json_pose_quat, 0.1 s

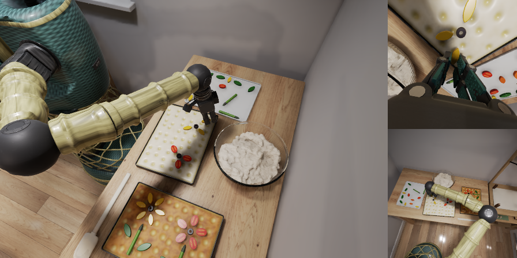R 752 -157 71, 17 8 -98, -41 91 0, 16. Camera 835 -699 802, -15 54 -83, 98 22 -4
{"arm": {"position": [0.752, -0.157, 0.071], "rotation": [0.092, -0.208, 0.974, 0.020], "gripper": 0.016}}

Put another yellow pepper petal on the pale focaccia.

{"arm": {"position": [0.747, -0.164, 0.069], "rotation": [0.087, -0.198, 0.976, 0.016], "gripper": 0.014}}
